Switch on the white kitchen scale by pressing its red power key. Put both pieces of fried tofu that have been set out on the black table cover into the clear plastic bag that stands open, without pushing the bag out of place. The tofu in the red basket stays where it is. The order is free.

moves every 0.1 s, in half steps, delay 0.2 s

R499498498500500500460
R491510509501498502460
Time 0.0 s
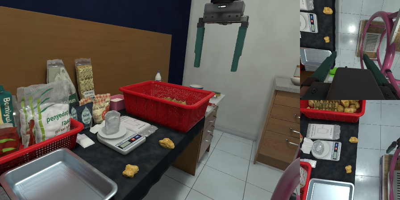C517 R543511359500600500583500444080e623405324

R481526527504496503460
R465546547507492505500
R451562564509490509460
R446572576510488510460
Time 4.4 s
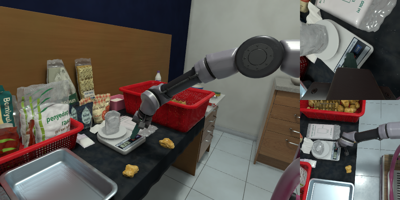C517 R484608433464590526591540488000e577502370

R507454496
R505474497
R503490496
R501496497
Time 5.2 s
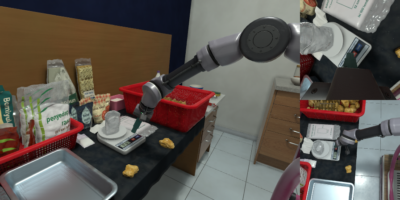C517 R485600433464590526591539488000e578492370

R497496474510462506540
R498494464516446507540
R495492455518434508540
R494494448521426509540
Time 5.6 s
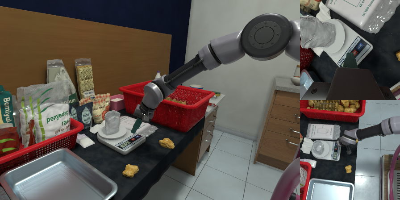C517 R485600429458588523591542507000e582488374

R494494448522424511533
R495494446520426512500
R498494446519426510500
R498494448519424510500
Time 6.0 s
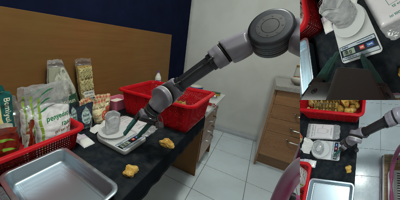C517 R484599419443582509569542559072e595489388

R500496447520424512500
R502498446522426511500
R501500444522426511500
R502500446522426511500
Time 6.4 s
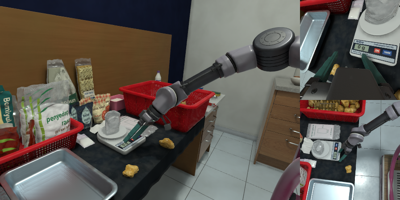C517 R483598407438577488523534591072e606502397

R505502447522426511500
R504502445521424509500
R504502445521424509500
R505502447522424511500e463528470
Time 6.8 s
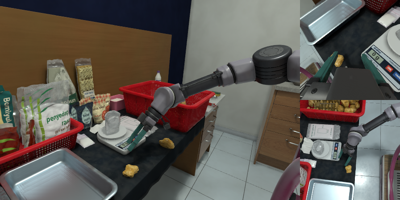C517 R484599396445577467469518593072e605512396

R507506448522426511500
R508506449521426509500
R508504452521430509500
R506504462516444507500
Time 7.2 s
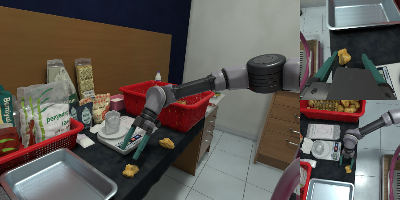C517 R485600386462580453423501564072e596517389

R504502475512460505500
R501500486506478503500
R502498495
hold
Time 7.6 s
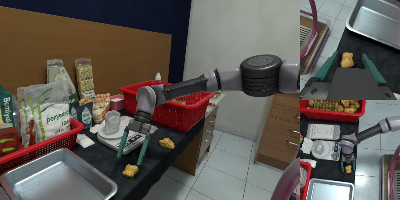C517 R486601379476583450405491531072e589517383

hold
R503516496500498500497
R504532495500494500500
R504542495
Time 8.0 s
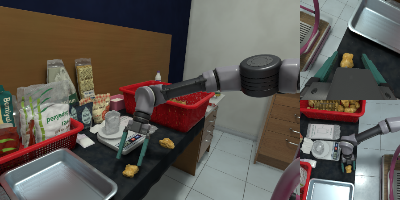C517 R486601379476583450405491530072e589518382

R503540498
R502538499
R500530500
R501516497
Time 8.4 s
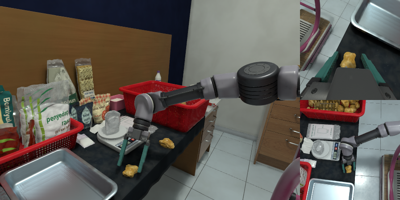C517 R487611378478583449404491527069e586525378

hold
hold
R502498499502500499461
hold
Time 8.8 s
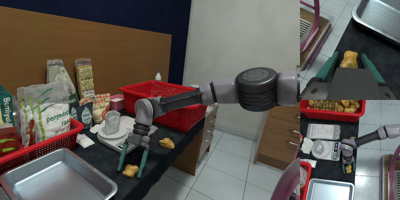C517 R487614378478583449404491527069e586527377

R499498498
hold
hold
R502498499
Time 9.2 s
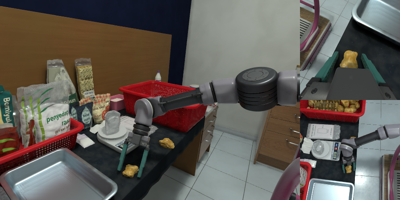C517 R487614378478584450404491527042e585527376

hold
hold
hold
hold
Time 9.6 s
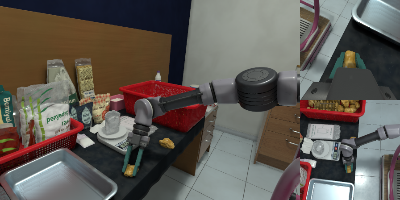C517 R487614378478584450404491527030e585526376

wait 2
R500470500
R498440505498502501500
R491420517495516507500e541454553
R482418526493532516500
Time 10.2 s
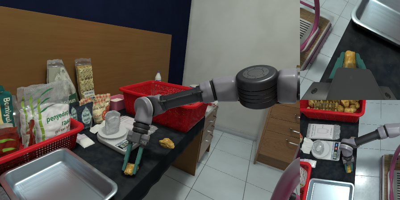C517 R487608379478583450404491528030e587522379

R473414545489550522500
R464416554485562527500
R465426556484566529500
R468438554483566530500
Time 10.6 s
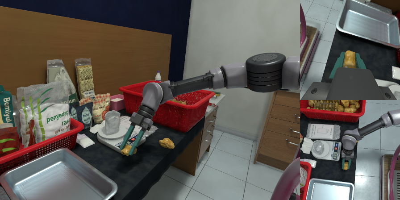C517 R481591388450575456421482559030e603514395

R469448559483566530500
R465452568485568531500
R461454582485568531500
R457456600484566529500
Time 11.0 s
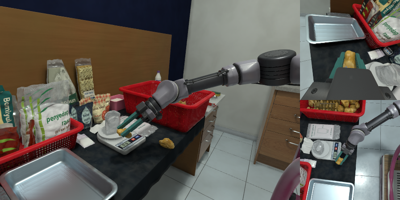C517 R473579401419556481464478591030e615510402

R453460613484566529500
R449462622485566531500
R451468630488564527500
R454476627489558525500
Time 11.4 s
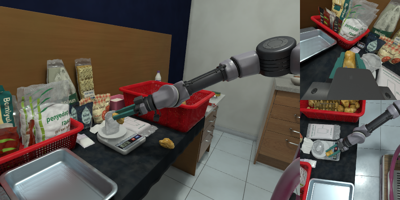C517 R463571425409537518515488598030e606502397

R462482599492546518500
R475490569495532512500
R486492533498516508500
R496496509
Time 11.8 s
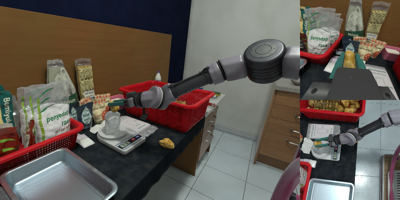C517 R456568447415527545547499588030e591508386

hold
hold
R498512501502508499500
R497526504502512499500
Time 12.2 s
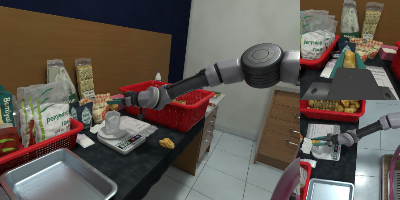C517 R455568448416526547549501587030e590510385

R498532501500510500500
R501530502500506500500
R502530495499504498500
R501528493499502498500
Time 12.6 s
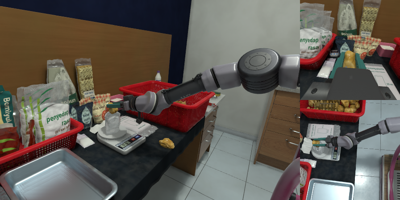C517 R455574449419526553555500584030e586515380

R502526495496500493500
R503526496492500486500
R502522495488500484500
R502524495488500482500
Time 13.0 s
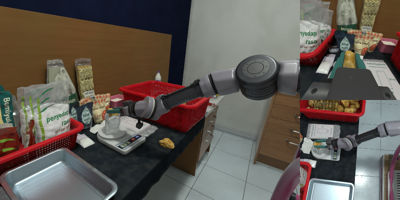C517 R455581448421532552555500583030e584518377

R503522498488500484500
R500510496493500488500
hold
hold
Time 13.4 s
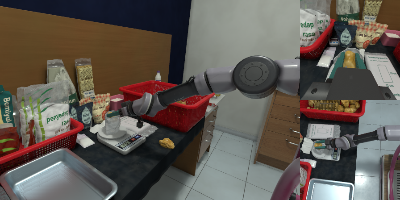C517 R455586448425545549555500584030e578518370

hold
hold
hold
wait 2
R503496498
